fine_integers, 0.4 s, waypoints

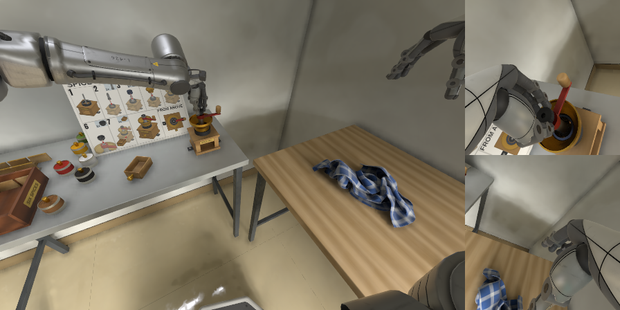R 442 -496 353, 0 0 -100, 100 0 0, 104, tips 9 -10 133, 25 112 135, 7 113 135, -11 113 131. L 749 -2 176, 0 1 -100, -92 40 1, 20, tips 16 -32 133, 26 -68 135, 6 -68 135, -11 -44 63. Base. Camera 136 -17 491, 72 -13 -68, -18 -98 0
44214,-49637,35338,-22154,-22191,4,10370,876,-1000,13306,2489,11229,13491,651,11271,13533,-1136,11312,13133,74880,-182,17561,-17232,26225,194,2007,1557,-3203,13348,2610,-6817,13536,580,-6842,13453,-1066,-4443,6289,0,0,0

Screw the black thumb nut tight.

44192,-49683,35309,-22156,-22190,22,10370,877,-993,13308,2491,11221,13493,655,11266,13535,-1140,11305,13136,75017,-187,17551,-6264,30815,-24,547,1857,-6904,11646,2272,-4834,12812,564,-5194,12727,-1068,-4700,6022,-13,-9,-3
